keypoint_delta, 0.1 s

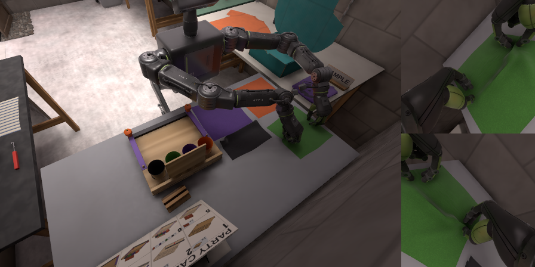R 419 710 462, -1 100 -1, 73 0 -69, 11, tips 16 39 122, 23 63 125, 6 67 124, -10 42 56, -22 42 51. L 567 709 563, -1 100 0, -32 0 95, 15, tips 15 -36 124, 24 -63 125, 6 -69 125, -10 -40 66, -21 -39 59. Base. Camera 725, 1 83 56, 100 -1 0

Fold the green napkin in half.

R500500500503500497497500503t499500501i500499500m500497500r500499505l501499505 L500497500496500514506500485t500512500i500493500m500501500r500500500l500500500 B500500500
